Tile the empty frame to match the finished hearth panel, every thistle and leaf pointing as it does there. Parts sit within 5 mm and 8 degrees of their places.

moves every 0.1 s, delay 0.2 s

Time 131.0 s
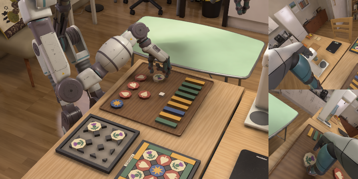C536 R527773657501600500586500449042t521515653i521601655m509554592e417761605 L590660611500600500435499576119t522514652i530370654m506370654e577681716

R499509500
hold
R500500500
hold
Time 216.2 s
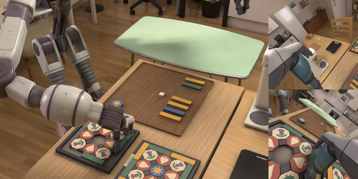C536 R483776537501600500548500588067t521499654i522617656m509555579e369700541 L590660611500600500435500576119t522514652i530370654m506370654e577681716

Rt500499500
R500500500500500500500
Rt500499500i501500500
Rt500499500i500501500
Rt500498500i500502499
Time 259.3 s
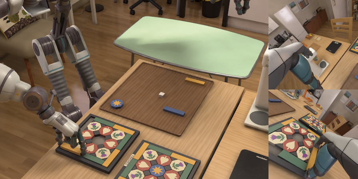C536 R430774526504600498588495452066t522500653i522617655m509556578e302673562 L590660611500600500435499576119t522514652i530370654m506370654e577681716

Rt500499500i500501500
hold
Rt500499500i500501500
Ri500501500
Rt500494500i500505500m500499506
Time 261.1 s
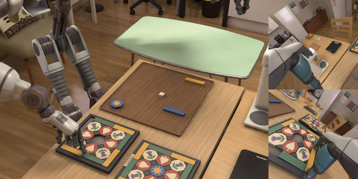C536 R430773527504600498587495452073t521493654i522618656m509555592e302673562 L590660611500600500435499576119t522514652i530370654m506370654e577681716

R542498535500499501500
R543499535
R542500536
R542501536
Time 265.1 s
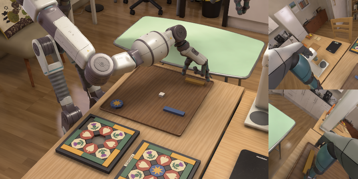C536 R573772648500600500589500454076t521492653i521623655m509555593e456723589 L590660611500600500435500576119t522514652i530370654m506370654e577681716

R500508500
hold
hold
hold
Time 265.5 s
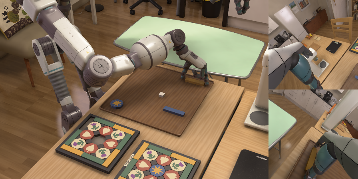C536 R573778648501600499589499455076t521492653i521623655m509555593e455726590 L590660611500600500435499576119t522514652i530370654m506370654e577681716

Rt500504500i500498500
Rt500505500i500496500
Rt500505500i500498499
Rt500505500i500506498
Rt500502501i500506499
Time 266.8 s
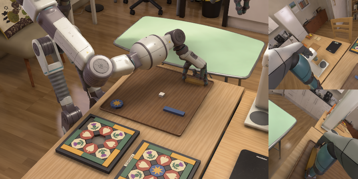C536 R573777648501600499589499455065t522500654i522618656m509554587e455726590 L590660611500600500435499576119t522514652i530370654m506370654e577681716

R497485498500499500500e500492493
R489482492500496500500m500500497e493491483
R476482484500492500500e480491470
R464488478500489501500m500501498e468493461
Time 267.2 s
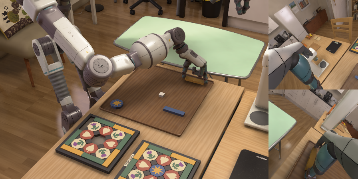C536 R572774648501600500590499456066t521500654i522617656m509554582e455724589 L591660611500600500435499576119t522514652i530370654m506370654e577681716

R459491474500486501500e460492458
R456496472501485501500e454492457
R454498472501485501500e451491459
R454500472500484501500e450489461
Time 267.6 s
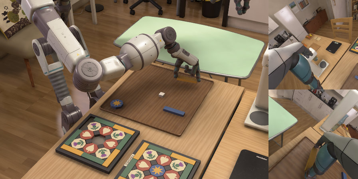C536 R559768639501600499595498470066t521500654i522617656m509555579e443721574 L590660611500600500435500576119t522514652i530370654m506370654e577681716

R454500472500484501500e449485464
R454500471500485501500e448483467
R454500471501485501500e448480470
R454501471501484502500
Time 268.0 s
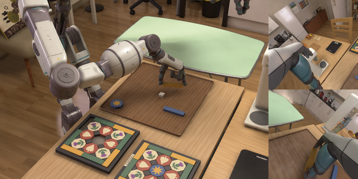C536 R539768628501600498600498493066t521500654i522617656m509555579e422716557 L590660611499600500435500576119t522514652i530370654m506370654e577681716

R455500471500484502500
R455500471500485501500e448474479
R454500471501485501500e448471481
R454500471501484501500e450470484
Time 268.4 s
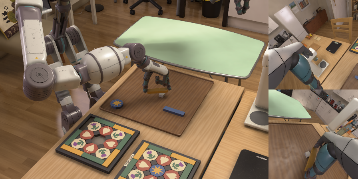C536 R522768617501600498599499512066t521500654i522617656m509555579e399708546 L590660611500600500435500576119t522514652i530370654m506370654e577681716

R454501472501484501500e452470487
R455500471501485502500
R455499471500485502500
R455499471500485501500
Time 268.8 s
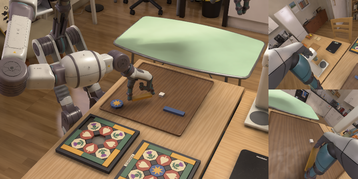C536 R500768604501600498593500537066t521500654i522617656m509555579e377696539 L590660611500600500435500576119t522514652i530370654m506370654e577681716

R454500471501484501500
R454500471501484502500
R454501471500485502500e461483505
R455501471500485502500e463484506
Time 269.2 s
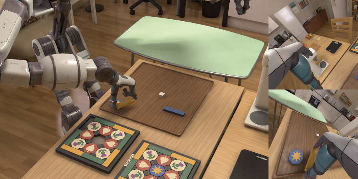C536 R481768592501600498582501557066t521500654i522617656m509555579e358685538 L590660611500600500435500576119t522514652i530370654m506370654e577681716

R455500471500485502500e465488508
R455501471500484502500e467491509
R454501472500484501500e470491510
R459502474501486501500
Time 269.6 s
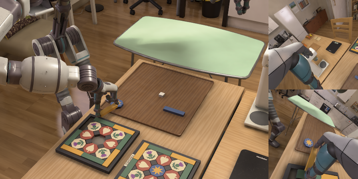C536 R461768580500600497567502574066t521500654i522617656m509555579e341679541 L590660611500600500435500576119t522514652i530370654m506370654e577681716

R466504478500489502500
R477506485500492502500
R489507492
R498506498
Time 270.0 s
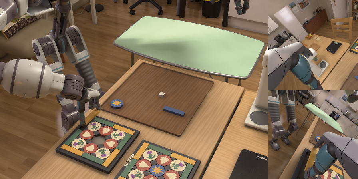C536 R444769570500600497551502586066t521500654i522617656m509555579e329676546 L590660611500600500435500576119t522514652i530370654m506370654e577681716

hold
hold
hold
R499501499
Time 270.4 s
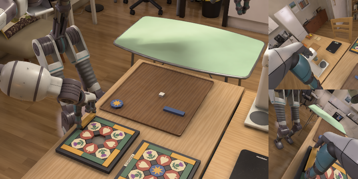C536 R441771568499600498548502588066t521500654i522617656m509555579e328677546 L591660611500600500435499576119t522514652i530370654m506370654e577681716

R498502499499500501500
R498503499
R500504500
R500506500
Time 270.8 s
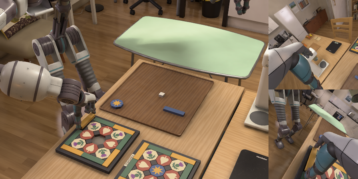C536 R441772568498600497548503588066t521500654i522617656m509555579e328677546 L590660611500600500435499576119t522514652i530370654m506370654e577681716

R500507500
R500505500
Rt501508501i500497501m500501499
hold
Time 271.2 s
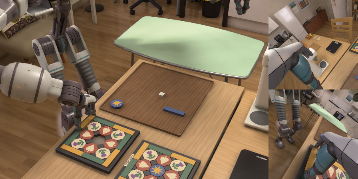C536 R441774567498600497548504588066t521500654i522617656m509555579e329678546 L590660611500600500435499576119t522514652i530370654m506370654e577681716

hold
Rt500503500i500497500
Rt500499500i500499500m500499501
Rt500498500
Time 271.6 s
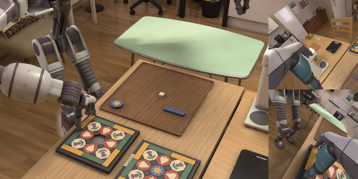C536 R441774568498600497548504588066t522501654i522619656m509556578e329678546 L590660611500600500435500576119t522514652i530370654m506370654e577681716

Ri500500501
Rt500499500
Rt500498500i500501500
Rt500497500i500502499
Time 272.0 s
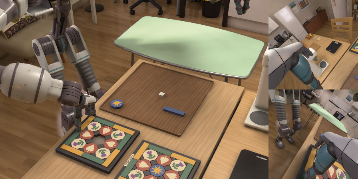C536 R441774568498600497548504588068t522499654i522619656m509555579e329678546 L590660611500600500435499576119t522514652i530370654m506370654e577681716

Rt500498500i500503499
hold
Ri500505499
hold
Ri500506498
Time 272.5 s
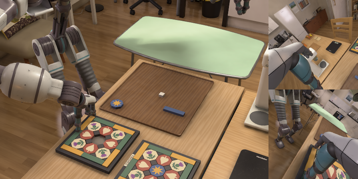C536 R441774568498600497548504588070t522496654i522618656m509555579e329678546 L590660611500600500435499576119t522514652i530370654m506370654e577681716

Ri500502499
Ri500501500
Ri500502500
hold
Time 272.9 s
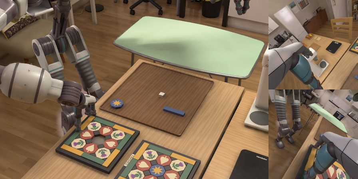C536 R441774568498600497548504588071t522496654i522620656m509555579e329678546 L590660611500600500435499576119t522514652i530370654m506370654e577681716

hold
hold
hold
hold
hold
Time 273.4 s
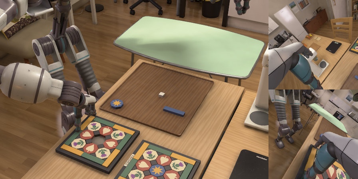C536 R441774568498600497548504588072t522496654i522622655m509555579e329678546 L590660611500600500435499576119t522514652i530370654m506370654e577681716

hold
R500497500t500500499i500498499m500499514
R501494501t500504499i500495499
R505491506500500499500t500507499i500492499
R512489513t500509500i500491500
R523491525501500500500t500510500i500490500e519501492
R533495536501501500500t500510500i500490500e531504488
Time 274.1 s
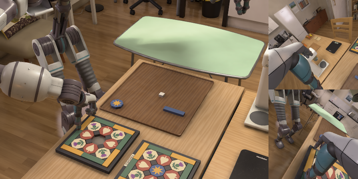C536 R441773568499600497548504588066t522499653i522617654m509554592e329678546 L590660611500600500435499576119t522514652i530370654m506370654e577681716

R538499542501501499500t500509500i500494500e536509488
R538500543502501499500t500503500i500495500e538512490
R537500542t500503500e540512491
R535501541501501499500i500496500m500500499e541512492
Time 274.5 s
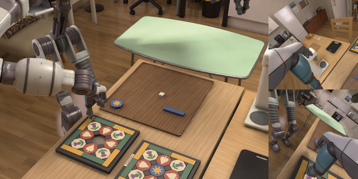C536 R454770582499600498549502587046t522512653i522603654m509554593e340680542 L590661611500600501435499576119t522514652i530370654m506370654e577681716

R531502537501501498500t499500500i499500500m500501500e537512495
R526502529t499500500i500499500m499500500e530510497
R515504516t500501500i500501500m500500501
R505506506
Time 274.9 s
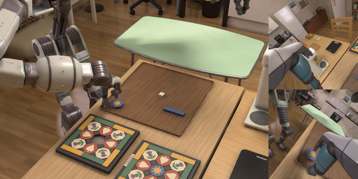C536 R467770598499600499550501587042t522514653i522600654m509554593e358685538 L590660611500600501435499576119t522514652i530370654m506370654e577681716

R500504501
hold
hold
hold
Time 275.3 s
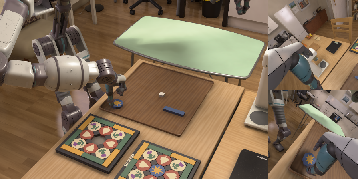C536 R473772604501600500550500586042t521515653i522601654m509554593e363687538 L590660611500600500435499576119t522514652i530370654m506370654e577681716

R501505500501501500500
R501511500
R500514501
R500513500
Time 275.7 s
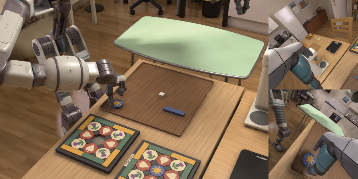C536 R473773604501600500551499586042t521515653i522601654m509554593e363687538 L590660611500600500435500576119t522514652i530370654m506370654e577681716

R500508500
hold
hold
hold
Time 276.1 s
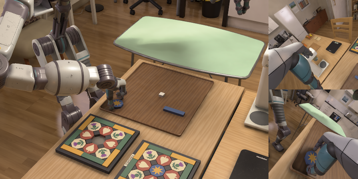C536 R473778604501600501551499586042t521515653i522601654m509554593e363690539 L590660611500600500435499576119t522514652i530370654m506370654e577681716

Rt500502500i500498500
Rt500505500i500495500
Ri500495500
Rt500504500i500495500
Rt500504500i500495500
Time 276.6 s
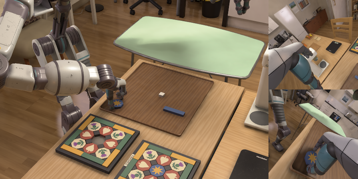C536 R473778604501600501551499586037t521518653i522597654m509554593e363690539 L590660611500600500435499576119t522514652i530370654m506370654e577681716

Rt500501500i500499500m500500499
Rt500504500i500496500m500500498
Rt501508499i501492499m500499496
Rt501509499i501491499m500499496
R500498500t501511499i501490499m500500496
R500494499m500500496
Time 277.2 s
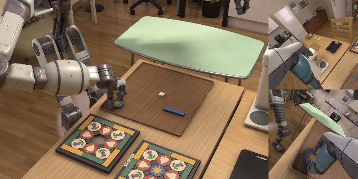C536 R473778604501600501551499586034t521520653i521594655m509554591e363690539 L590660611500600500435499576119t522514652i530370654m506370654e577681716

R499488497500501500500m500500496
R498483492500503501500m500500496e493488498
R494482479500508501500e481484499
R491484465500512500500m500500496e469484501
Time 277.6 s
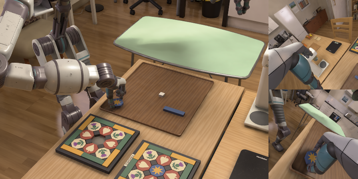C536 R473775604501600501552499586033t521521654i521594655m509554586e363689538 L590660611500600500435499576119t522514652i530370654m506370654e577681716

R487490454500516500500e461486504
R486495448500518500500e461488507
R486497446500518500500m500501498e463489508
R486499447500518500500e467490508
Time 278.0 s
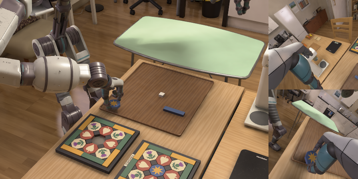C536 R469769590500600500565500576033t521521654i521594655m509554581e351683539 L590661611499600500435499576119t522514652i530370654m506370654e577682716

R486501448499518500500e470491508
R487500446499519500500e475491508
R487500447499519500500
R486501449499518500500
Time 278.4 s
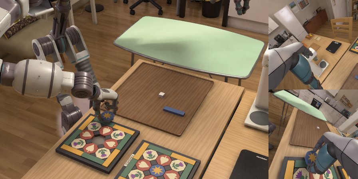C536 R463768567500600501583499556033t521521654i521594655m509555579e337679543 L590660611500600500435500576119t522514652i530370654m506370654e577681716

R488504456499515500500
R491505466500512500500
R495506481500507500500
R499506493
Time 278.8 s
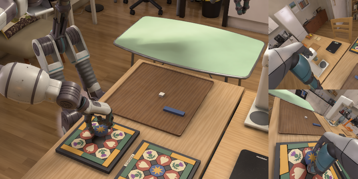C536 R458769546500600500595499532033t521521654i521594655m509555579e329676546 L590660611500600500435500576119t522514652i530370654m506370654e577681716

hold
R500501501
R500500501499500500500
hold
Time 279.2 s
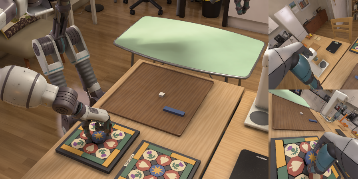C536 R457771541501600501596499526033t521521654i521594655m509555579e328677546 L590660611500600500435499576119t522514652i530370654m506370654e577681716

hold
R499500500
R499501500500499499500
R499503501
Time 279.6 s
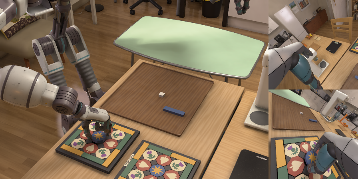C536 R457771541501600500596500526033t521521654i521594655m509555579e328677546 L590660611500600500435499576119t522514652i530370654m506370654e577681716

R500504501500500500500
R500504500
R500503500
R500502500
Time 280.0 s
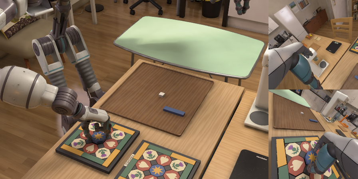C536 R456772541501600500596499527033t521521654i521594655m509555579e327677546 L590660611500600500435499576119t522514652i530370654m506370654e577681716

hold
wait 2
Rt500505499i501495499
Rt500501500i500499500
Rt500499500i500501500
